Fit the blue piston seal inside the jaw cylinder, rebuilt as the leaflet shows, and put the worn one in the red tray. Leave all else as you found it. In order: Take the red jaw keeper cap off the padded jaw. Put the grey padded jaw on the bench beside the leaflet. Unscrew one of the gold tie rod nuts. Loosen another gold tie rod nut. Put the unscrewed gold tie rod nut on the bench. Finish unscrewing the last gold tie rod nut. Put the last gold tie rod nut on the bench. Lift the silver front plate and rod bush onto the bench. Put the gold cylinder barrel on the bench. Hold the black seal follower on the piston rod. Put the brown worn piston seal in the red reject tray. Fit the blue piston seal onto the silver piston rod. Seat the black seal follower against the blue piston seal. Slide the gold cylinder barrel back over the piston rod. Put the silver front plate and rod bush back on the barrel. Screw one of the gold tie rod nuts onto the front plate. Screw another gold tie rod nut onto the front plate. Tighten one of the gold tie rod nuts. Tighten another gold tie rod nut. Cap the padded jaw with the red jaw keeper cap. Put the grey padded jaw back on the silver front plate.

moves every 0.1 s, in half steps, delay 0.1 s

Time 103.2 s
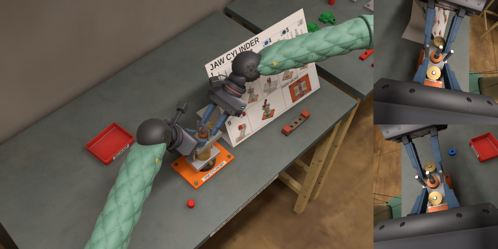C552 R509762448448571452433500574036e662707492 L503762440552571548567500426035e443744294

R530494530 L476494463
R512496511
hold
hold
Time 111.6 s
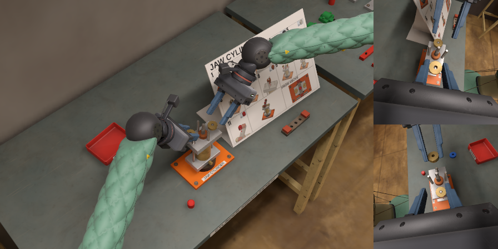C552 R515751449448571452433500574042e669705490 L498751437552571547567500426028e443740290

R497502497
R488508497
R486520497
R489534495
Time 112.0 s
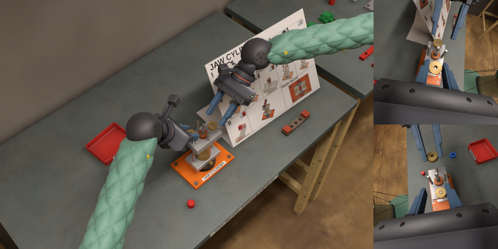C552 R513752449448571452433500574042e667705490 L498751437552571547567500426028e443740291

R495536497
R500528498
R502518499
hold
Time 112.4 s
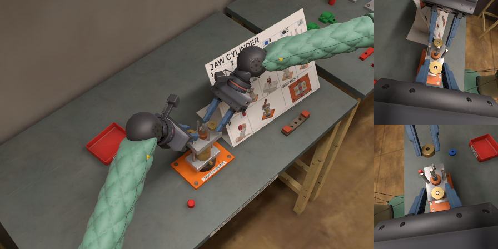C552 R512759449448571452433500574042e666707491 L498751437552571547567500426028e443740291

hold
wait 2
R501496496500500500492
hold
hold
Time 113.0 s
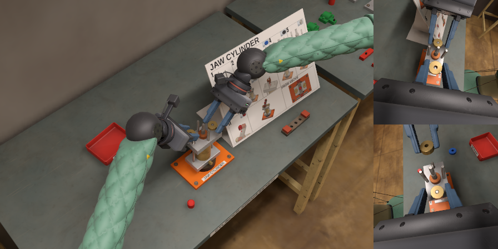C552 R512760449448571452433500574042e666707491 L498751437552571547567500426028e443740290

hold
hold
R498500501
R494502507
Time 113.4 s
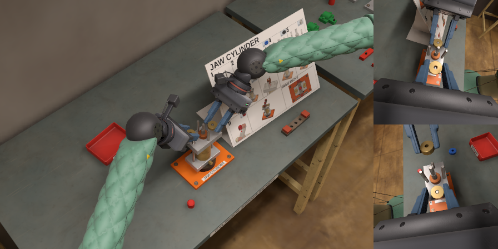C552 R512760449448571452433500574034e666707491 L498751437552571547567500426028e443740290

R501502513
R514500518
R522498511
R521498497
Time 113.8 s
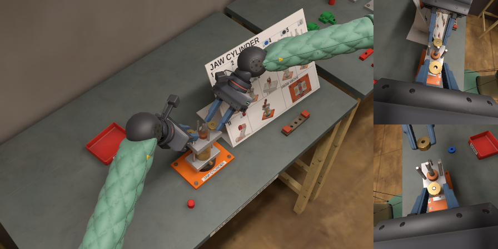C552 R513761451448570452433500574034e667709492 L498751437552571547567500426028e443740291

R498496475e481498502
R469496458e449486500
R463498465e442486501
R474498488e458498504
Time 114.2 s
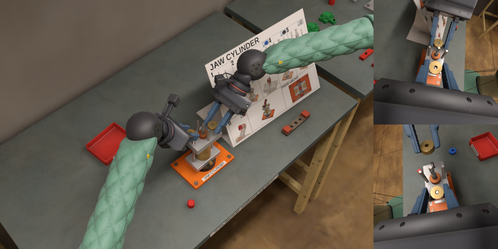C552 R511761447447571453433500574034e665707491 L498751437552571547567500426028e443740290

R504496517e492516508
R532498538e522526509
R536498529e523524508
R517498506e503512505
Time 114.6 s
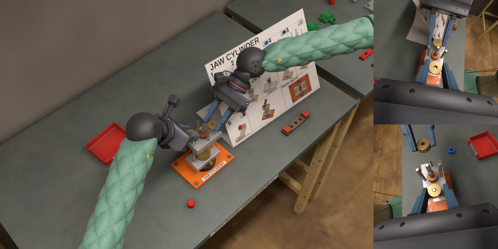C552 R513761451448570452433500574034e666708492 L498751437552571547567500426028e443740291

R495496485
R483492475
R486490480
hold
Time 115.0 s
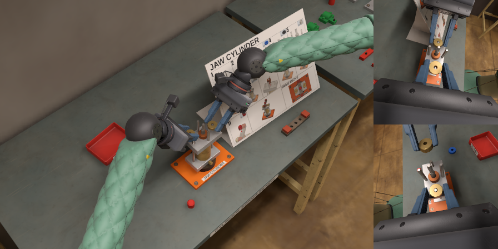C552 R511761449448571452433500574034e666708491 L498751437552571548568500426028e443740290

hold
hold
R501498496502500500466
R499498496
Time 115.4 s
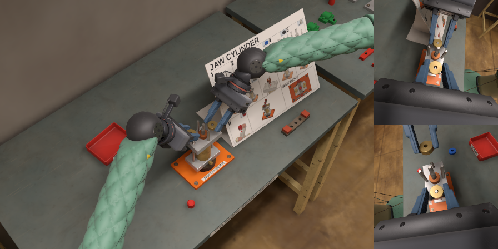C552 R512760449447571452433500574034e666708491 L498751437552571547567500426028e443740291

hold
hold
R501496496
R501482496 L489498487
R501462496 L474502473
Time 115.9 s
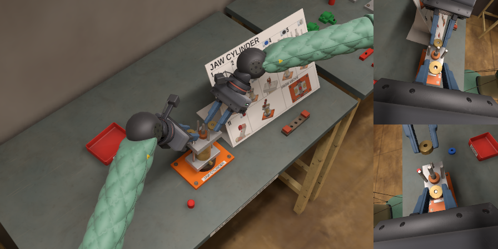C552 R512760449447571453433499574028e666707491 L498751437552571547567500426028e443740290

R508452494 L459510457502500500500e493520461
R518456494 L450522449
R534470496 L453538454
R552488496 L465556467
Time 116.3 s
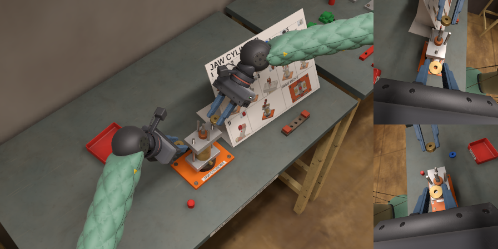C552 R516751448447571453433499574028e671705490 L487756427552571548568501426028e441745279

R571502496e554536507 L478570478
R586510494 L489580487
R584520493 L496586493e497542497
R576526491 L499586496
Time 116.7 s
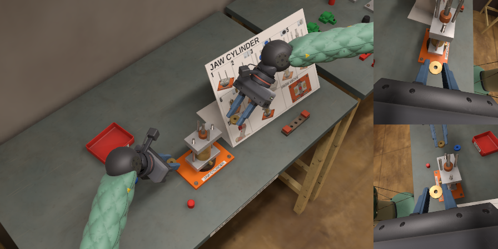C552 R532754448447570453433499574028e687714490 L484773425552571548567500426028e440754274

R562542492 L499588498
R545558494 L499586498
R528574496 L499578498
R513582497 L499564498e499530506
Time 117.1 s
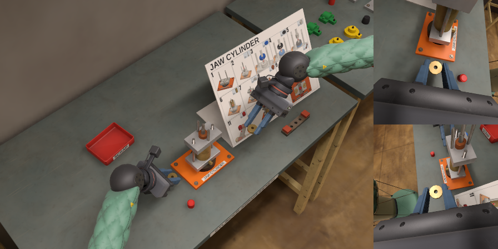C552 R542764447447571453433499574028e695722490 L484791424552571548567500426028e440761273

R505588497 L499542496
R502588499 L501514496
R503586497
R503586497e476522515
